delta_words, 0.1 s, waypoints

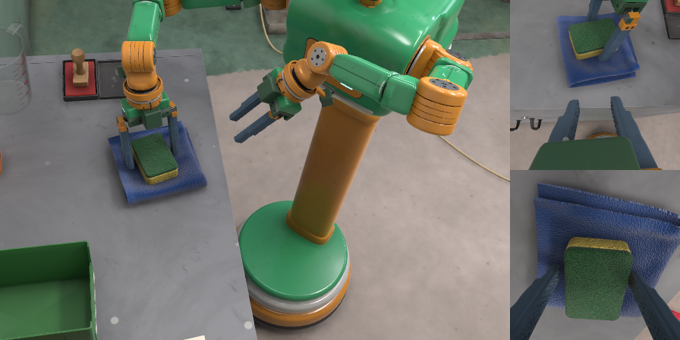R -89 989 729, 10 98 -18, 89 -1 45, 80. L 73 894 740, -57 82 -1, -22 -15 96, 36. Camera 1910, 9 81 58, 99 -11 0

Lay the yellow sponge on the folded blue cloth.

R right 1 up 1 tipaway 0 L right 0 tipaway 0
